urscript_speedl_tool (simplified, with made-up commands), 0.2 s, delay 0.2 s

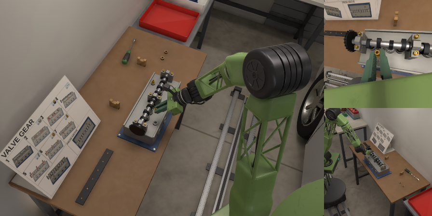R 80 1042 735, -69 72 3, 3 0 100, 11. Base. Camera 1205, 9 81 58, 99 -11 0

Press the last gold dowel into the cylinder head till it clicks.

speedl(in_tool([-0.042, -0.025, 0.028, -0.02, 0.09, 0.00]), a=5)
rq_move(255)
set_base([0.000, 0.000, 0.00])
